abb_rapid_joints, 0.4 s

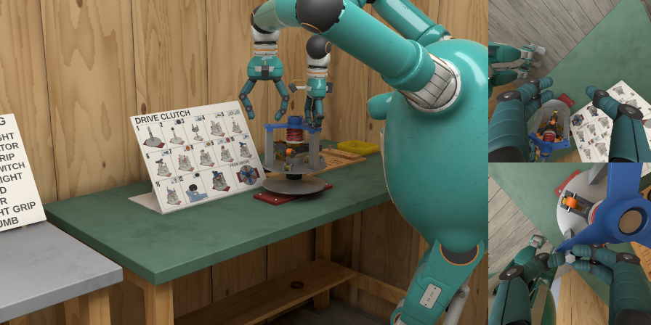R joints 137 45 -118 116 121 -53 134, 368 -58 229, 2 0 -100, 53 -85 1, 8, tips 0 -14 130, 12 12 131, -12 12 131. L joints 128 78 -105 112 -63 81 71, 408 239 317, 1 0 -100, 95 33 1, 50, tips 0 34 145, 12 -33 147, -12 -33 146. Torso joints 480. Base. Camera -167 1655 604, 39 -88 -26, -91 -41 -1
T_ROB_R: MoveAbsJ [136.8,44.9,-118.2,115.9,121.5,-52.8,133.9], vmax, fine, tool0;
T_ROB_R: g_MoveTo 8.5;
T_ROB_R: Set_thumb [0.0,-13.9,129.7];
T_ROB_R: Set_index [11.5,11.7,130.7];
T_ROB_R: Set_middle [-11.5,11.7,130.9];
T_ROB_L: MoveAbsJ [127.9,77.9,-104.9,111.5,-62.6,81.3,71.1], vmax, fine, tool0;
T_ROB_L: g_MoveTo 49.5;
T_ROB_L: Set_thumb [0.0,33.7,145.3];
T_ROB_L: Set_index [11.5,-32.9,146.6];
T_ROB_L: Set_middle [-11.5,-32.9,146.4];
Set_torso [480.3];
Set_base [0.0,0.0,0.0];

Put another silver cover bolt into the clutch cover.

T_ROB_R: MoveAbsJ [140.5,42.2,-122.8,115.3,125.5,-50.0,153.5], vmax, fine, tool0;
T_ROB_R: g_MoveTo 11.9;
T_ROB_R: Set_thumb [0.0,-16.0,130.0];
T_ROB_R: Set_index [11.5,14.6,130.8];
T_ROB_R: Set_middle [-11.5,14.5,131.2];
T_ROB_L: MoveAbsJ [127.8,77.8,-105.0,111.4,-62.6,81.3,71.0], vmax, fine, tool0;
T_ROB_L: g_MoveTo 50.0;
T_ROB_L: Set_thumb [0.0,34.0,145.3];
T_ROB_L: Set_index [11.5,-33.4,146.6];
T_ROB_L: Set_middle [-11.5,-33.2,146.4];
